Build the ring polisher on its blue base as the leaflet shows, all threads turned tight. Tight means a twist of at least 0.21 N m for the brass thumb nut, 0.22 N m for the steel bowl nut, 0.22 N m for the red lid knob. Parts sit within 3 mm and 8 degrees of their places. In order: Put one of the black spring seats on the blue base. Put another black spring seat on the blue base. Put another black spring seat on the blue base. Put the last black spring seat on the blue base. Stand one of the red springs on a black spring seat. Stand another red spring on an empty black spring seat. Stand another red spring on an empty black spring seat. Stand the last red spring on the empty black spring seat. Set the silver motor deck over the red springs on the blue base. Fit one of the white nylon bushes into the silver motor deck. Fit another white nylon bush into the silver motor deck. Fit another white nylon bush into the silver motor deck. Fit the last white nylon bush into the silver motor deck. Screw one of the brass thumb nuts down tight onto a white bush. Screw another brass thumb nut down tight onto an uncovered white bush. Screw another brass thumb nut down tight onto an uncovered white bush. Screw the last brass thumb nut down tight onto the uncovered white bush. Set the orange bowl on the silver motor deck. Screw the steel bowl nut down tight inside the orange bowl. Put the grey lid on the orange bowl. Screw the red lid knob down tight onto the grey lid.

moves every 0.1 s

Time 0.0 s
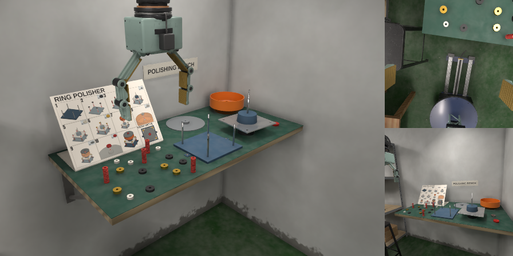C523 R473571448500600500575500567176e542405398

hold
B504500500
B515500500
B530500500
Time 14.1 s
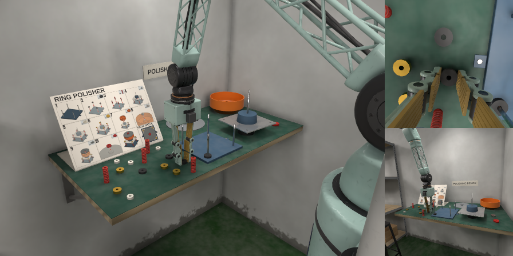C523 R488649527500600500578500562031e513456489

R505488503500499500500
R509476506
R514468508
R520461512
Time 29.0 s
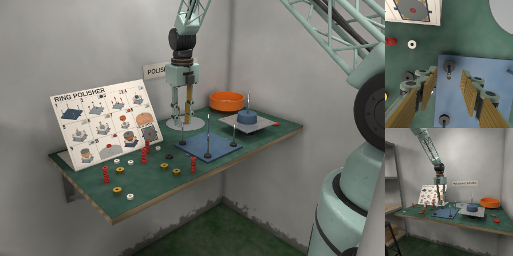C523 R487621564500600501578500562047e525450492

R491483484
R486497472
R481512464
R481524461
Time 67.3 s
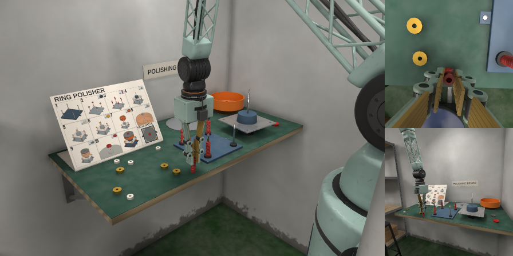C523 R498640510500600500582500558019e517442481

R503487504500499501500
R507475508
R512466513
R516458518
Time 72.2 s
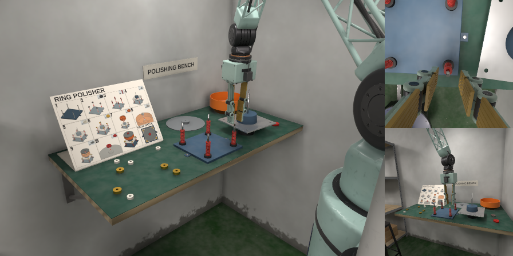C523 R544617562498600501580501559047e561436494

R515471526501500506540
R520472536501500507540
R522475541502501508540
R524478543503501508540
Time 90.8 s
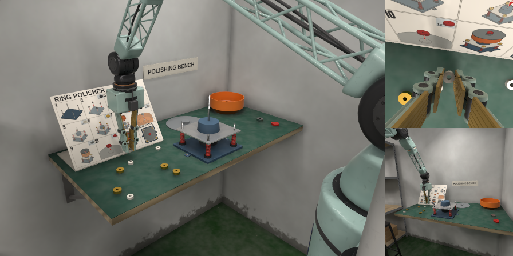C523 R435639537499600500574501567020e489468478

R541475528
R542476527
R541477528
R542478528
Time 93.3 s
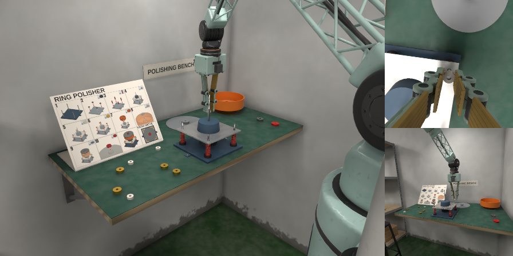C523 R517617590500600500574500567020e545456505

R500508500
R500510501
R500510500
R500513500
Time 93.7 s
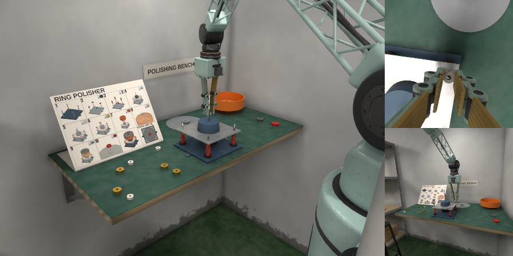C523 R517621591500600499574500567020e545459507

R500516500
R500514500
R500510500
hold
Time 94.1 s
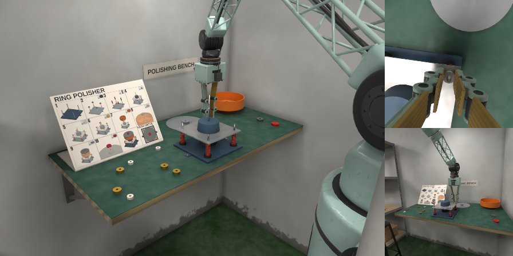C523 R517627591500600500574500567020e544462509

R500501500501500500516
hold
hold
hold
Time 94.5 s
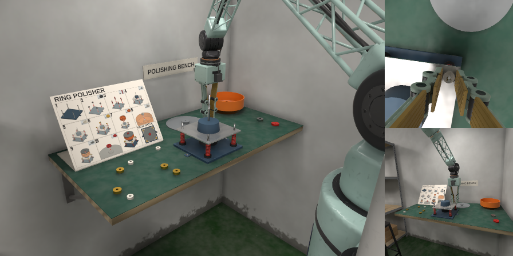C523 R517627591500600501574500567032e544462508

R500500500
hold
hold
hold
R500494500
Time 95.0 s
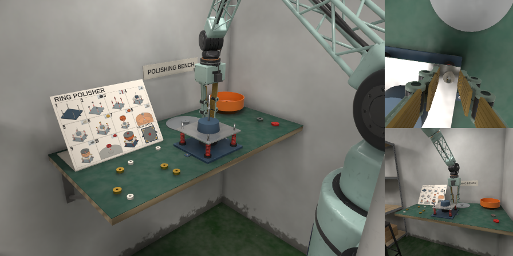C523 R517627591500600500574500567036e544462508

R500487500
R500477500
R498472499
R489474493
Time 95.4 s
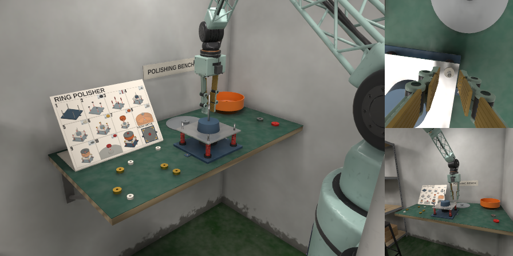C523 R516617590500600501574500567036e545456505

R477483486
R465491480
R458497474
R454503472
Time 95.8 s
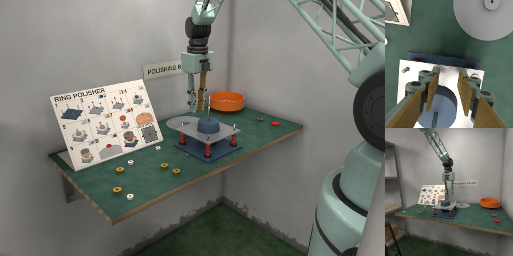C523 R500614580500600501574499567036e537452499

R453507472499500500500
R454511472
R455514473
R457518474
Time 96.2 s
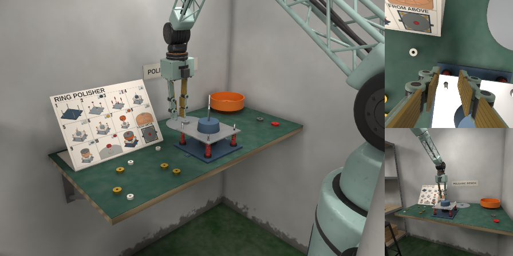C523 R480619569501600501575499567036e523453493

R459523475
R461529476
R464533478
R474537484
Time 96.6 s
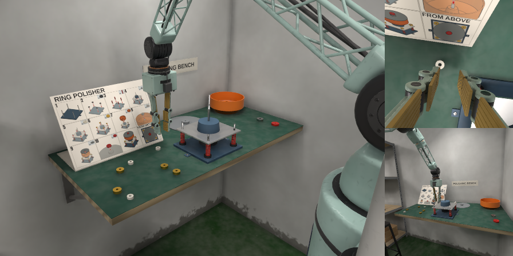C523 R463632559501600500575499567036e510461491

R483536490
R491528495
R497517499
R500507501
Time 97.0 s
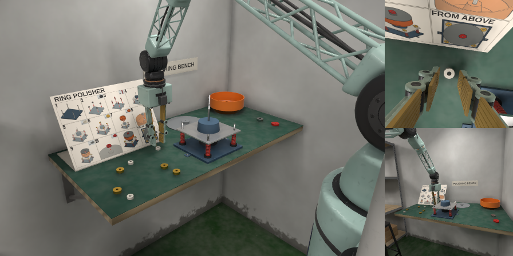C523 R460643557501600500574499567036e505470493

hold
R501500500
hold
hold
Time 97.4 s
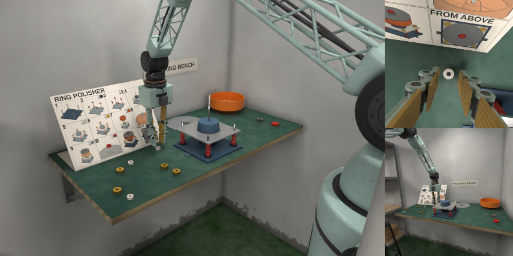C523 R460643557500600500575500567036e505470493

hold
R500503500
R500506500
R500511499
R500513499
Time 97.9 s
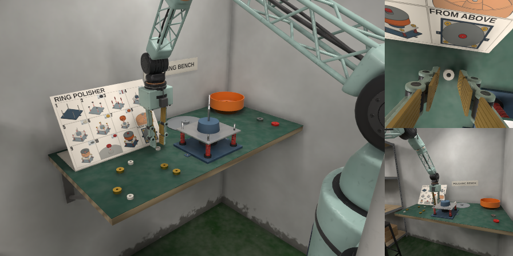C523 R460645557500600500575500567036e504471494

R500512500
R500507501
hold
hold
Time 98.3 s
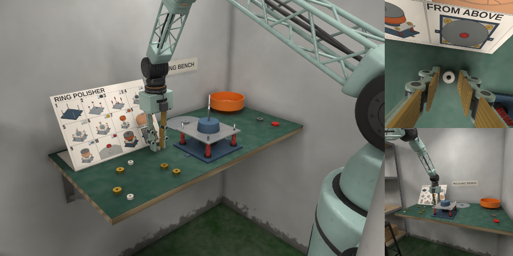C523 R460649557500600500575500567036e504474495

R500500500500500500473
hold
hold
hold
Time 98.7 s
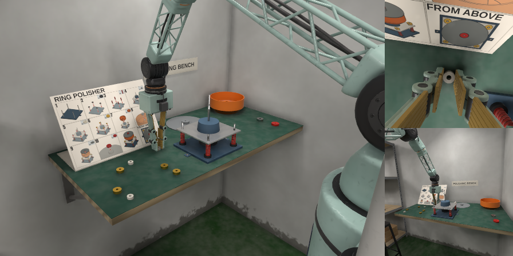C523 R460649557500600500575500567021e504474495

hold
hold
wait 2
R501495500
R504488501
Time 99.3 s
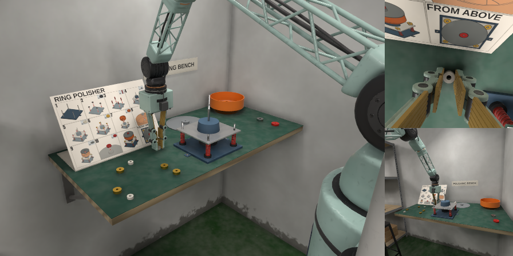C523 R460648557500600500574500567020e504473494

R509477503
R514468504
R519460505
R523457506
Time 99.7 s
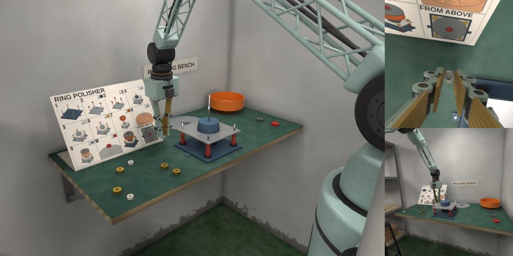C523 R467633559499600501574500567020e510463492

R529458507
R532462509
R533471510
R532482509
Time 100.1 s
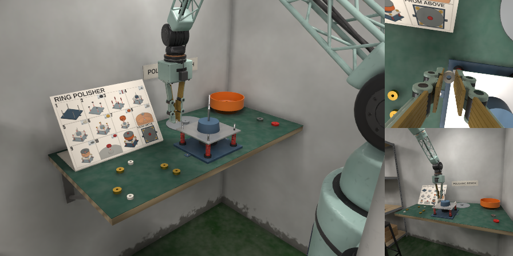C523 R481618562499600500574501567020e522450490

R524493507
R515501504
R506504502
hold
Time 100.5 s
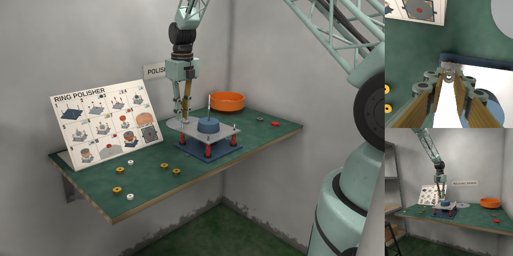C523 R487617564500600500574500567020e526449491

hold
R500500500
hold
R501504500
R500508500
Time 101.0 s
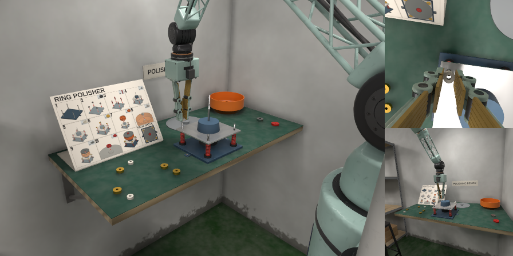C523 R487618564500600500574500567020e526449491

R500510500
R500510500
R500513500
R500516500
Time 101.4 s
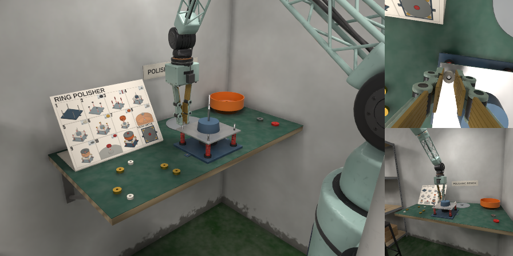C523 R487623564500600500574500567020e525452493

R500514500
R500509500
R500504500
R500501500500500500516
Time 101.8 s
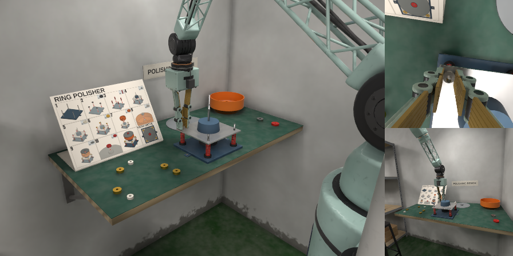C523 R487627564500600500575500567020e524455495

R500500500
hold
hold
hold
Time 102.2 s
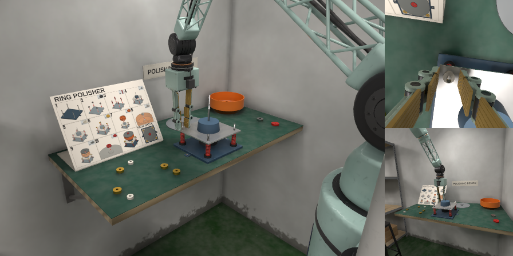C523 R487627564500600500575500567037e524455495

hold
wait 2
R500495500
R500488500
R500479500
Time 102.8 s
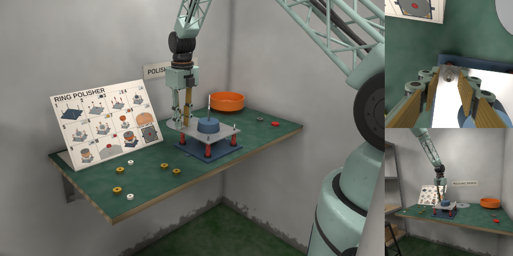C523 R487625564500600500574500567037e525453494

R499474499
R493479494500500500500
R484488488
R474502480
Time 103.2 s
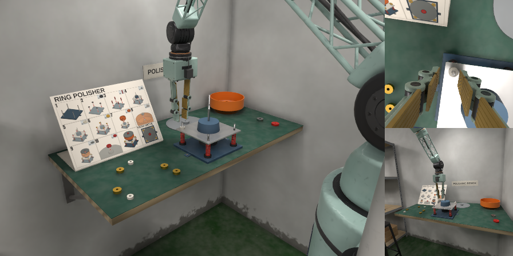C523 R484616561500600500575500567037e524447489

R467510475
R464516472
R463519472
R463521472
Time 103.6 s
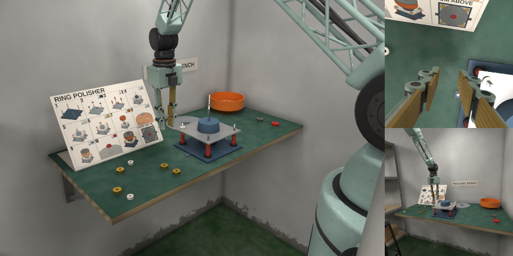C523 R468622550501600500575499567037e513450484

R463522472
R464521472
R465522472
R465523473
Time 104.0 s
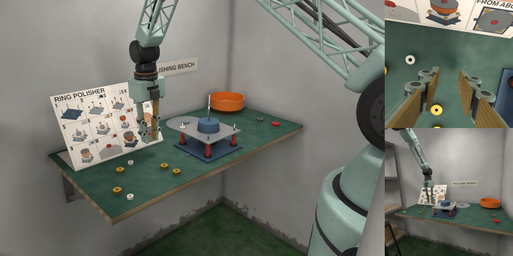C523 R452632538501600500575499567037e500457480

R465522474
R469520476
R474517479
R482512485
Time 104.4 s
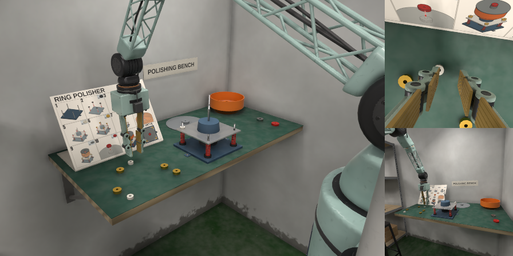C523 R439641527501600500575499567037e489463475

R489508492
R495503497
hold
hold
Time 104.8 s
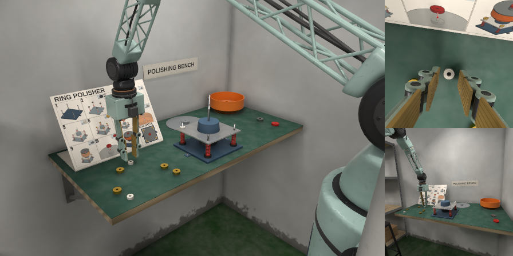C523 R435643525500600500575499567037e487465474

hold
R500503500
R500506500
R500511500
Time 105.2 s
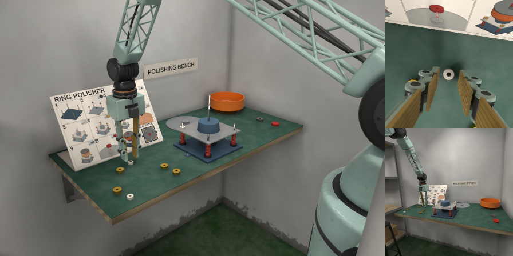C523 R435644525500600500574500567037e487466475

R500513499
R500511500
R500507500
hold
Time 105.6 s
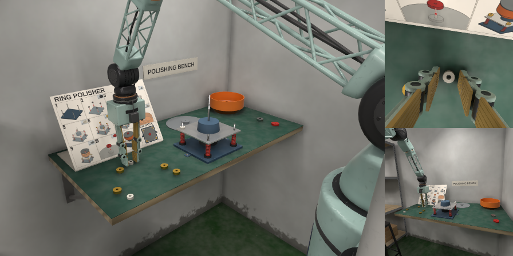C523 R436649525500600500575500567037e485469476

hold
hold
R500500500500500500472
hold
hold
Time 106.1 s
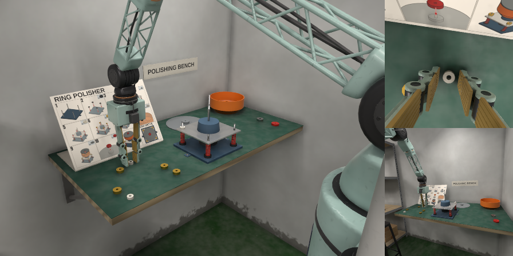C523 R436649525500600500575500567037e485469476

hold
hold
hold
hold
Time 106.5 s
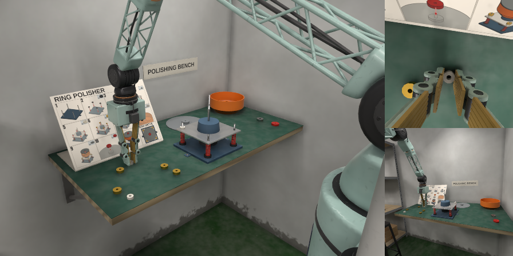C523 R436649525500600500575500567020e485469476

hold
R505497501
R512494502
R524488503
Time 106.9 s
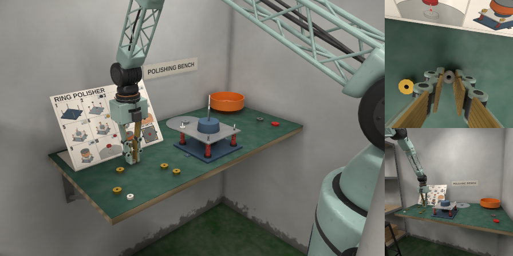C523 R439647525500600500574500567019e487467476

R535483504
R544478505
R548477506
R549477506
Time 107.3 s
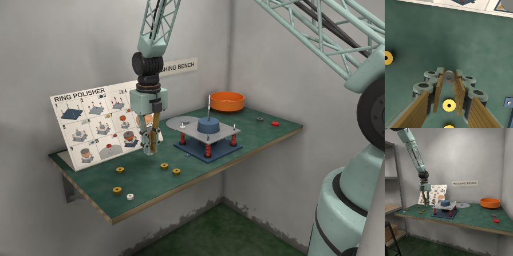C523 R459638528498600501574501567019e499455478

R549477506
R549477506
R550478507
R551478507
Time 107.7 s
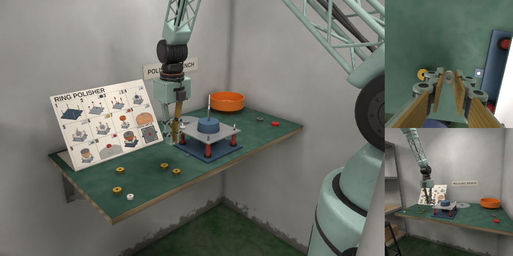C523 R480628530498600501574501567019e514443479

R550478506
R550479506
R550481506
R547484506
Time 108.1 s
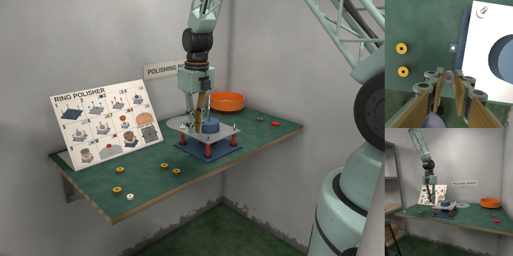C523 R502619533498600501574501567019e530433480

R541488506
R529496504
R516502502
R506503501
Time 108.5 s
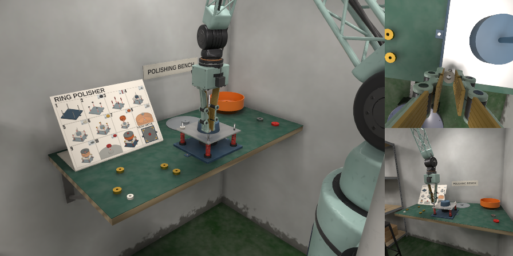C523 R513617534499600500575501567019e539430481

hold
hold
hold
R500504501
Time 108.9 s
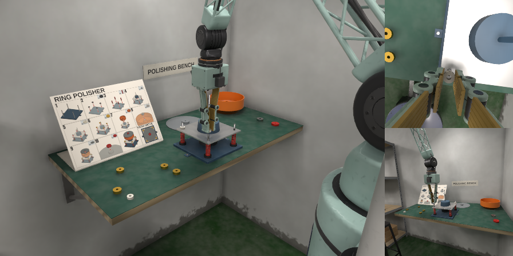C523 R513617534500600500574500567019e538430481

R500508501
R500510500
R500510500
R500513500
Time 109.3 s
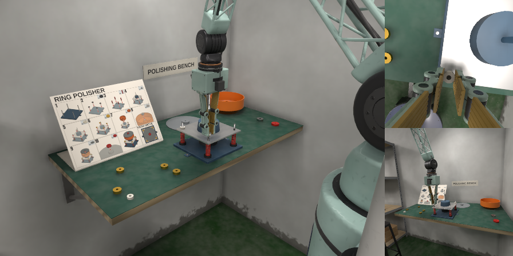C523 R513622534500600500574500567019e537433483

R500517500
R500514500
R500509500
hold
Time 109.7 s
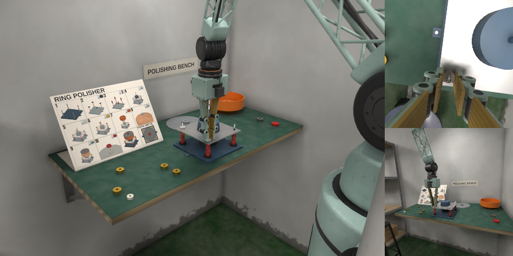C523 R513627534500600500575500567020e536437486

R500501500500500500517
R500500500
hold
hold
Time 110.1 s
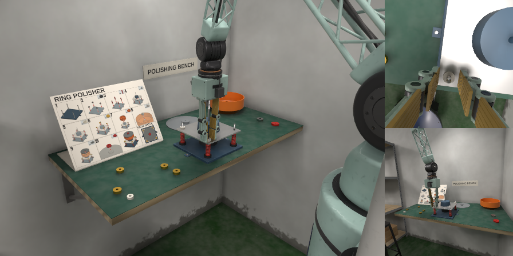C523 R513627534500600500574500567037e536437487

hold
hold
R500494500
R500487500
R500478499
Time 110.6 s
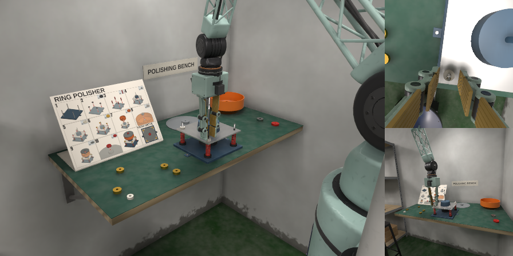C523 R514624534500600500575500567037e537435485

R498473499
R491478491
R483488483500500500500
R473499474
